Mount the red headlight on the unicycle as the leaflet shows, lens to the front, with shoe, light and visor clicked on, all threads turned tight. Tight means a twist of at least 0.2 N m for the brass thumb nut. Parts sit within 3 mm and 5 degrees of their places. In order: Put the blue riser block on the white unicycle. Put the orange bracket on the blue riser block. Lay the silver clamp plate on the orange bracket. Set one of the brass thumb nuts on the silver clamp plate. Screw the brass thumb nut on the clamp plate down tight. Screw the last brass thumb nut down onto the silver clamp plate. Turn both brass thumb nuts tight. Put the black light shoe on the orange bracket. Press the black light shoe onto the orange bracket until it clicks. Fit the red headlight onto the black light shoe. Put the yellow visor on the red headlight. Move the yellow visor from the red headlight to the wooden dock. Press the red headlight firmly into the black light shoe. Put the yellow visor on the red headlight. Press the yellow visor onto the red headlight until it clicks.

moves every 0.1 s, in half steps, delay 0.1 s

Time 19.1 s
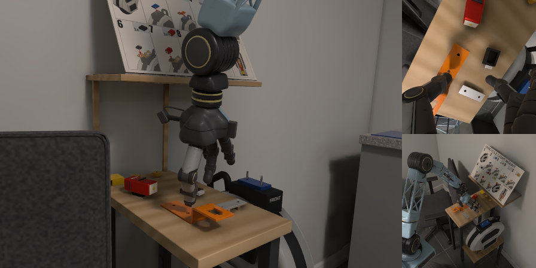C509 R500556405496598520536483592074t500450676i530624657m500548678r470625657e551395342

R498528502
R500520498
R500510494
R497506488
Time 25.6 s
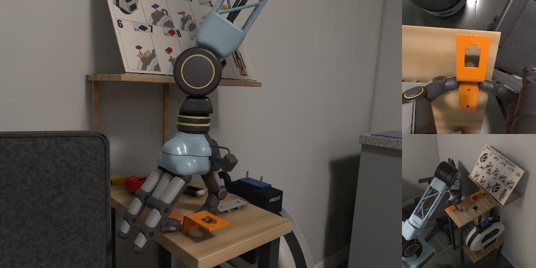C509 R495567380498600498423497436035t500470658i530615665m500529660r470610668e564403382

R524460530i500494504m500487495r500496503
R544470555
R561480574t500509496i500499501m500485494r500496502
R570490587t500510495i500496502
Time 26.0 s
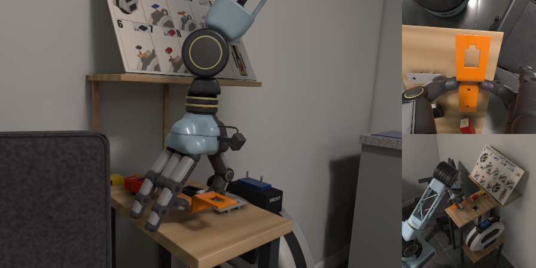C509 R499559386497600498423497436035t500470658i530609669m500529660r470605671e572398384

R570494589500502500500i500496502m500484493r500497502
R570494589t500511495i500498501m500483493r500496502
R570496589i500495502m500482492r500496502
R570498591500500500500t500512495i500494503
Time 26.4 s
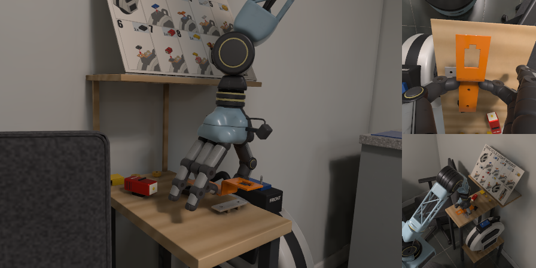C509 R514557404497600498423496436035t500470658i530606671m500529660r470601673e585395391

R570498589i500493503r500496502
R567498585i500493503
R561498576e558504534
R548498559e546504527
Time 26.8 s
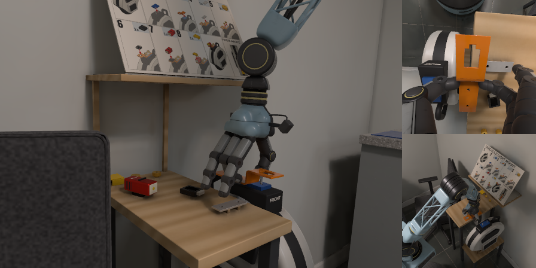C509 R528557422496600498423496436035t500470659i530598674m500529660r470597676e597396399

R533498542e531502516
R517498521e514500505
Re504498498
hold
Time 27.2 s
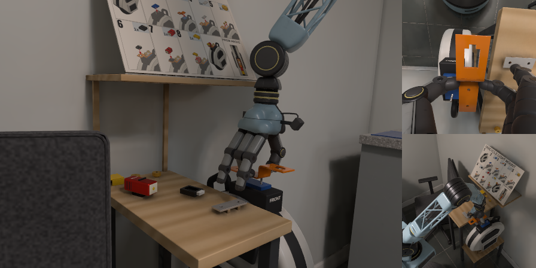C509 R536557431496600498423496436035t500470659i530595676m500529660r470596676e604397403

hold
R511500511502502500500
R527502522
R536502530502500498500
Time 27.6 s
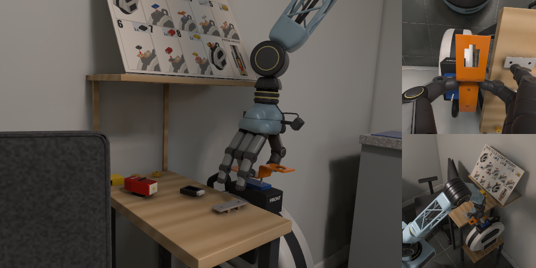C509 R536557432497600498423496437035t500470659i530595676m500529660r470596676e605397403

R536504528502500498500
R525508522502500498500
R513510511502500498500
R504510504
